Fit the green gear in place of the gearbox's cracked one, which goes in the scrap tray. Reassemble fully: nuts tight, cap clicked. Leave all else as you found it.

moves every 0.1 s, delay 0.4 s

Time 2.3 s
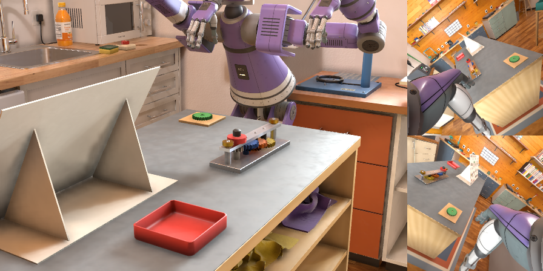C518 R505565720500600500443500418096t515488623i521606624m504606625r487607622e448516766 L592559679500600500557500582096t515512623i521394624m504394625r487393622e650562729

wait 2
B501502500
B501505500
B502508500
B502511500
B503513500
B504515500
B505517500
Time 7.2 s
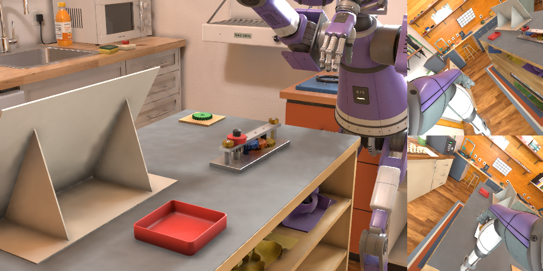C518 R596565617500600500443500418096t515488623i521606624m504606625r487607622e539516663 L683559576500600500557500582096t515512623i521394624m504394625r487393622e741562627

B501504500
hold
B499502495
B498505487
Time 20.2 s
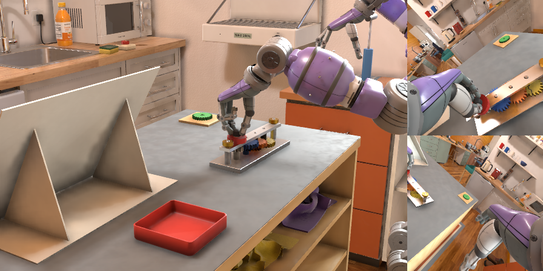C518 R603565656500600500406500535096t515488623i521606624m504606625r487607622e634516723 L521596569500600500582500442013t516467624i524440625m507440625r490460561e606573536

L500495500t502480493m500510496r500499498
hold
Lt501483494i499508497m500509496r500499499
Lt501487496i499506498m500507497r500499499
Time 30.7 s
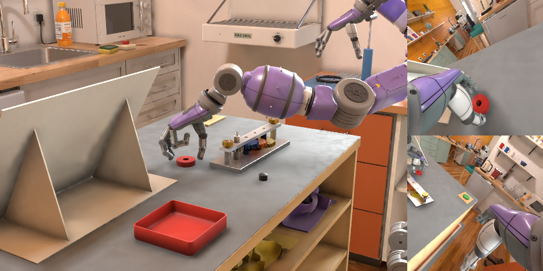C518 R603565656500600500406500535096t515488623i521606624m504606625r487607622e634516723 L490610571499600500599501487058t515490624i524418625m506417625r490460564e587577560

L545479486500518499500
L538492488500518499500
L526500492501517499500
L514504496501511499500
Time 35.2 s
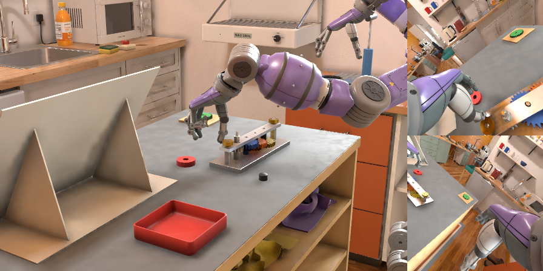C518 R603565656500600500406500535096t515488623i521606624m504606625r487607622e634516723 L504600567501600500582500442047t518480624i524418625m506418625r490460566e592574551

L513501505t504513501
L509500511t507510501
L504499514t509505501
L499500513t509500501
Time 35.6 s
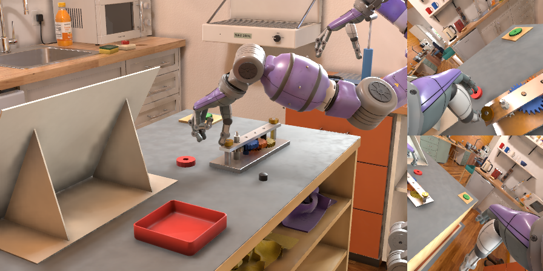C518 R603565656500600500406500535096t515488623i521606624m504606625r487607622e634516723 L508599563500600500582500442049t508482623i524418625m506418625r490460566e596575545

L495500512t508496501
L491499510t506492500
L488500506t503489500
L487500500t499488500
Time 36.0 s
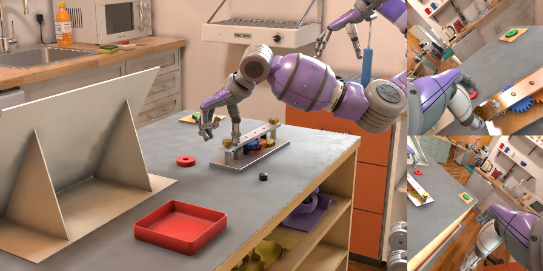C518 R603565656500600500406500535096t515488623i521606624m504606625r487607622e634516723 L511600567500600500581500442065t512498624i524418625m506418625r490460566e598576544

L488500495t495489500
L491500490t493491500
L495500486t491495500
L502500486t490500500
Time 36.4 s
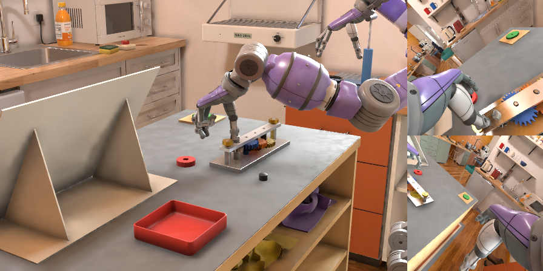C518 R603565656500600500406500535096t515488623i521606624m504606625r487607622e634516723 L508600570501600500582500442062t523494624i524418625m506418625r490460566e594575549

L507501488t491504500
L510501491t493508500
L512501494t496512501
L513501500t500514501
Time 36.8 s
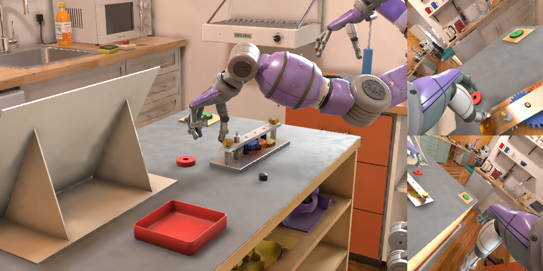C518 R603565656500600500406500535096t515488623i521606624m504606625r487607622e634516723 L504599567500600500582500442047t519480624i524418625m506418625r490460566e592574550

L512500505t504514501
L509500510t507511501
L505500513t510506501
L500500513t509501501
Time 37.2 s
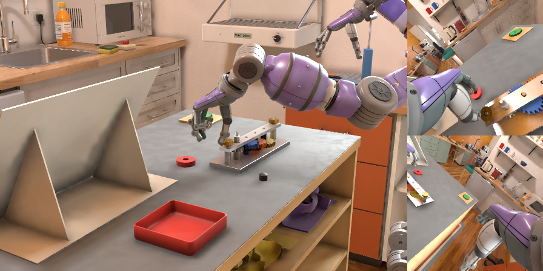C518 R603565656500600500406500535096t515488623i521606624m504606625r487607622e634516723 L508599563500600500582500442049t507482623i524418625m506418625r490460566e596575545

L495500512t508496500
L490500508t504493500
L488500505t502490500
L487500500t499488500
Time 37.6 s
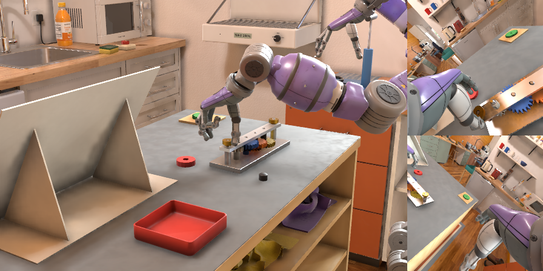C518 R603565656500600500406500535096t515488623i521606624m504606625r487607622e634516723 L511599567500600500581500442065t513498624i524418625m506418625r490460566e598576544

L488500495t495488500
L491500489t493491500
L496501485t491495500
L502501486t490500500
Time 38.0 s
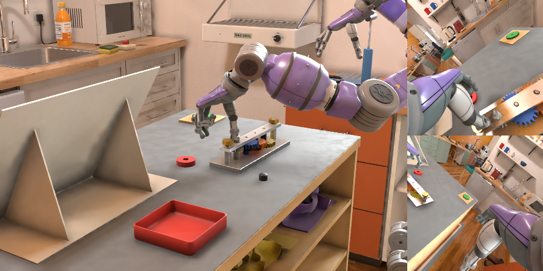C518 R603565656500600500406500535096t515488623i521606624m504606625r487607622e634516723 L508599570501600500582500442063t522495624i524418625m506418625r490460566e594575549

L506501487t491504500
L510501488t493508500
L514501489t497511501
L517500496t500513501
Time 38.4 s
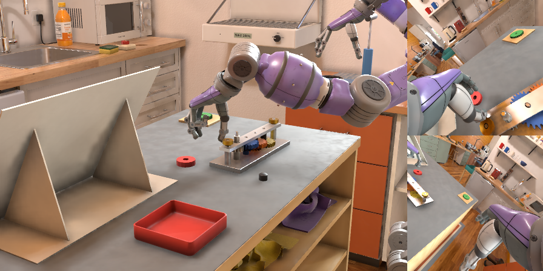C518 R603565656500600500406500535096t515488623i521606624m504606625r487607622e634516723 L505599567500600500582500442047t519480624i524418625m506418625r490460566e592574550

L518500501t503512501
L512500503t504504500
Lt504499500
Lt503497500
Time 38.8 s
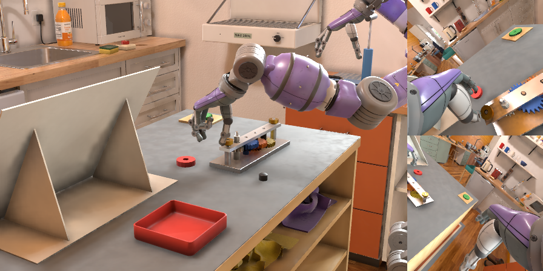C518 R603565656500600500406500535096t515488623i521606624m504606625r487607622e634516723 L509599562500600500582500442052t509485624i524418625m506418625r490460566e597575545

hold
L500500501
L500499508
L500498516
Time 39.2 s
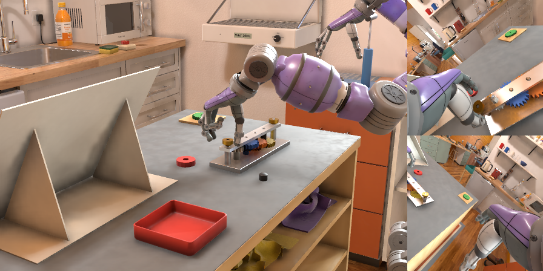C518 R603565656500600500406500535096t515488623i521606624m504606625r487607622e634516723 L513599563500600500581500442058t514490624i524418625m506418625r490460566e600576542

L496499518
L490500514
L486500507t500498500
L486500502t499497500
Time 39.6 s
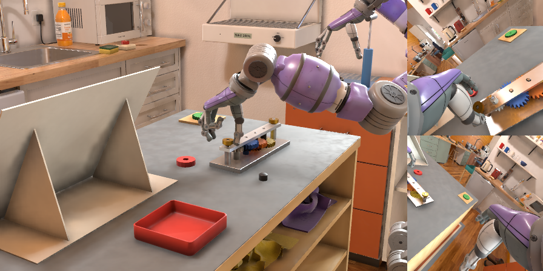C518 R603565656500600500406500535096t515488623i521606624m504606625r487607622e634516723 L513599565500600500582500442057t515489624i524418625m506418625r490460566e599576543

L486500497t497496500
L487500493t495495500
L491500488t492496500
L496501486t490499500
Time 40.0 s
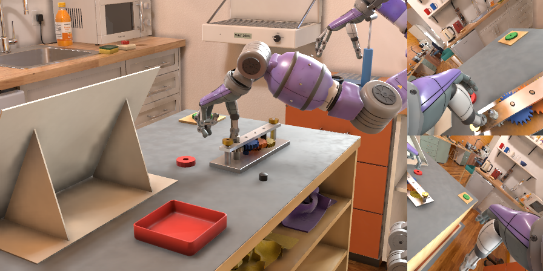C518 R603565656500600500406500535096t515488623i521606624m504606625r487607622e634516723 L509599571501600500582500442059t519492624i524418625m506418625r490460566e594576548

L502501486t492503499
L507500487t494505500
L510500490t496508500
L512500495t500510500
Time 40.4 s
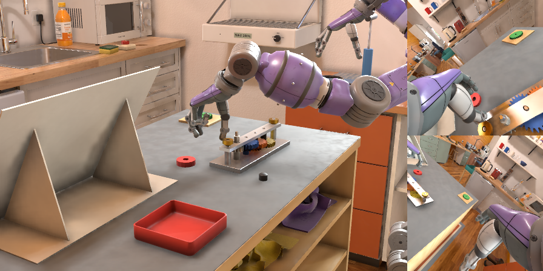C518 R603565656500600500406500535096t515488623i521606624m504606625r487607622e634516723 L504598568501600500582500442051t518483624i524418625m506418625r490460566e591574551

L513501500t503511500
L512500505t505510501e512500487
L509500509t508507501e507501492
L505500512t510503501e503502497
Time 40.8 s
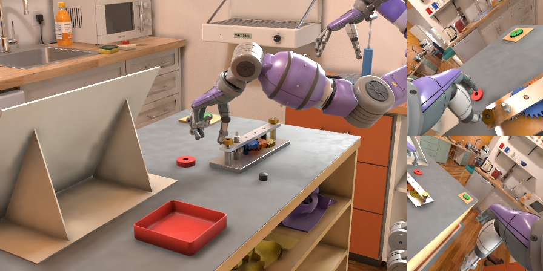C518 R603565656500600500406500535096t515488623i521606624m504606625r487607622e634516723 L507598564500600500582500442050t509482624i524418625m506418625r490460566e595575547

L500501513t510499501
L495500511t506495500
L491500508t503493500
L488500504t500493500
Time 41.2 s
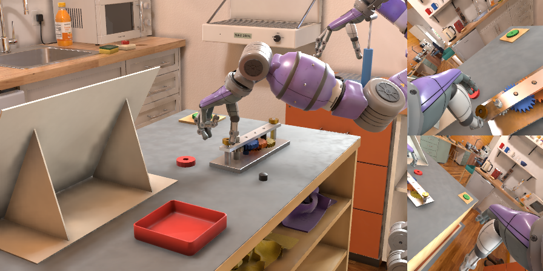C518 R603565656500600500406500535096t515488623i521606624m504606625r487607622e634516723 L511598566500600500581500442063t510496624i524418625m506418625r490460566e598575544

L488501499t497494500
L489501494t495496500
L492500490t494499500
L497500487t494502500
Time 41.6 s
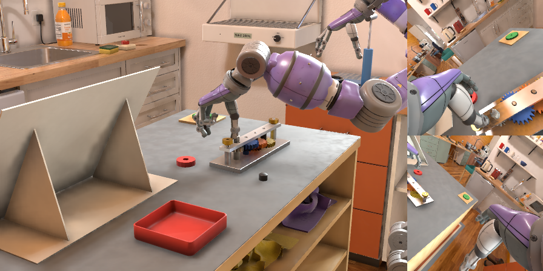C518 R603565656500600500406500535096t515488623i521606624m504606625r487607622e634516723 L509598570500600500582500442059t520492624i524418625m506418625r490460566e594575548

L502501487t495504500
L507501487t496507500
L511500489t499509501
L514500492t502508501
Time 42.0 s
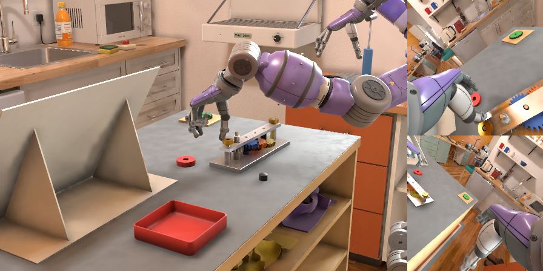C518 R603565656500600500406500535096t515488623i521606624m504606625r487607622e634516723 L504598568501600500582500442050t517483624i524418625m506418625r490460566e592573551

L516500498
L516500503t503501500
L511500503t502498500
hold
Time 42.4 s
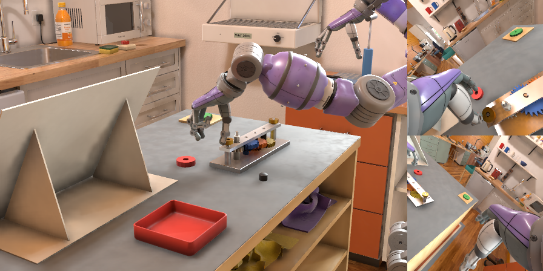C518 R603565656500600500406500535096t515488623i521606624m504606625r487607622e634516723 L507598563500600500581500442056t511489624i524418625m506418625r490460566e595574546

Lt501498500
hold
L501500499t500498500i500503500m500502500
L505500496t500496500i500505500m500505500
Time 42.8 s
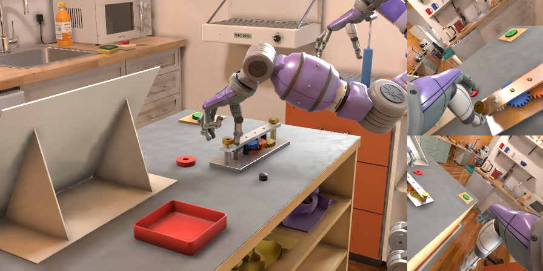C518 R603565656500600500406500535096t515488623i521606624m504606625r487607622e634516723 L513598563500600500581500442058t514490625i524418625m506418625r490460566e600575542

L508501494t500496500i500505500
L507501495t500496500i500505500m500505500
Lt500496500i500505500m500505500
Lt500496500i500505500
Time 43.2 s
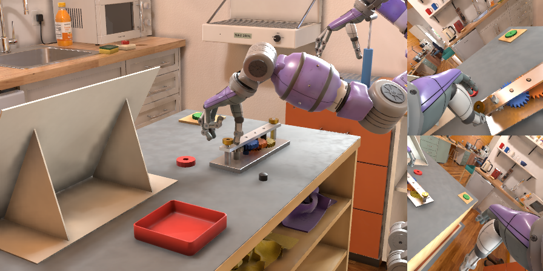C518 R603565656500600500406500535096t515488623i521606624m504606625r487607622e634516723 L513599563500600500581500442055t515488625i524419625m506419625r490460566e600575541

Lt500496500i500505500m500504500
Lt500495500i500505500m500504500
Lt500495500i500505500m500504500
Lt500495500i500505500m500504500
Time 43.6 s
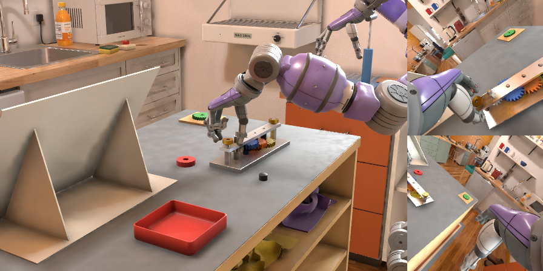C518 R603565656500600500406500535096t515488623i521606624m504606625r487607622e634516723 L516599561500600500582500442043t515484625i524426625m506426625r490460566e602575539

Lt500495500i500505500m500504500
Lt500495500i500505500m500504500
Lt500494500i500505500m500504500
Lt500494500i500505500m500504501
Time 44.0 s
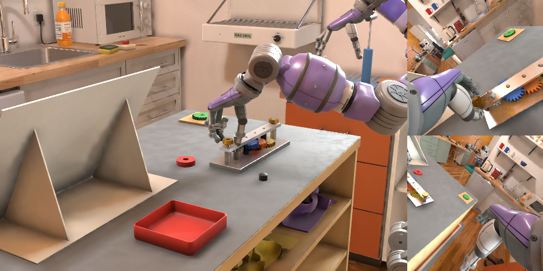C518 R603565656500600500406500535096t515488623i521606624m504606625r487607622e634516723 L515599561500600500581500442032t515478625i524432625m506430625r490460566e602575539

Lt500499500i500501500m500504501
Lt500500499m500505500
Lt500494499i499504499m500502499
Lt501488497i499506498m500502498r500500498
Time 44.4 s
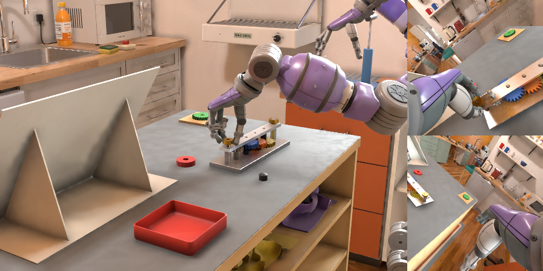C518 R603565656500600500406500535096t515488623i521606624m504606625r487607622e634516723 L515599561500600500581500442022t515473625i524437626m506435625r490460566e602575539

L500500500t501487497i499506498m500502498r500500497
L500500500500499500500m500503498r500500497
L500499500500493500500t501490498r500500497
L500498500500485500500m500504499r500500497
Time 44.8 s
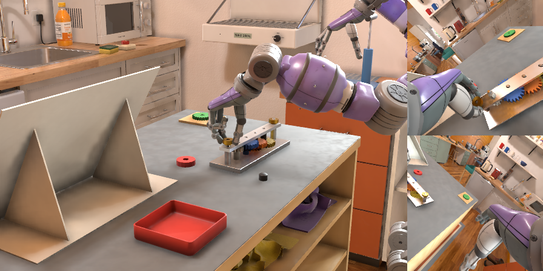C518 R603565656500600500406500535096t515488623i521606624m504606625r487607622e634516723 L515599562500600500581500442021t515473625i524438626m506437626r490460566e602575539

L500497500500482500500i499507499r500500497
L500496500500482500500t502489497r500500497
L500493500500488500500t502487497i499507498m499505498r500499497
L499491501t502486496i498508497r500499497
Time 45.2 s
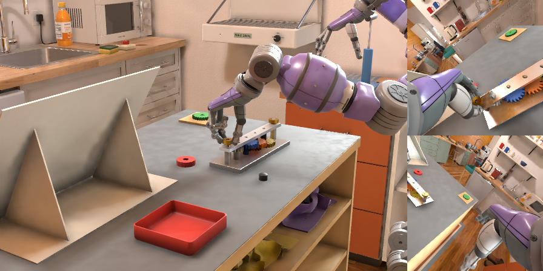C518 R603565656500600500406500535096t515488623i521606624m504606625r487607622e634516723 L515599561500600500585500448020t515472625i524437626m506437625r490460562e604575538

L495492507500502500500m500506497
L490497516500505500500r500499498
L484506525500507500500m500505498
L480514532500508500500
